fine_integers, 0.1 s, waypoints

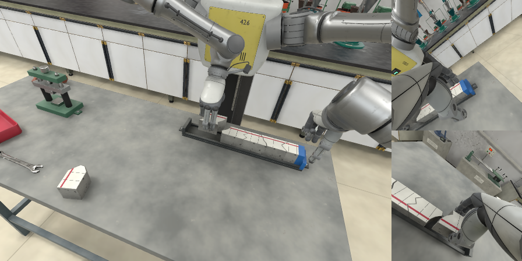R 443 40 82, -10 0 -99, 99 1 -10, 43, tips 14 21 134, 26 80 136, 7 80 135, -11 47 60. L 504 346 135, 0 0 -100, 100 3 0, 69, tips 12 -8 134, 25 -94 135, 7 -94 135, -11 -44 71. Base. Camera 1003 157 520, -72 -22 -65, -35 93 7
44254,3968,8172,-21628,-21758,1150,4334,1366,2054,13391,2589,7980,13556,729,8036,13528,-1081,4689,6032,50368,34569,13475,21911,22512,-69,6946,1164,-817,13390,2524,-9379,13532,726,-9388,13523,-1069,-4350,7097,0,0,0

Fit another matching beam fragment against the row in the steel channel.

44245,4026,7816,-21619,-21754,1151,2859,1849,6406,11798,2355,5588,12947,588,5736,12720,-1080,4625,6044,50304,34622,13544,21910,22486,-1,7021,1120,-757,13388,2522,-9397,13532,723,-9405,13526,-1069,-4366,7068,-3,0,-1
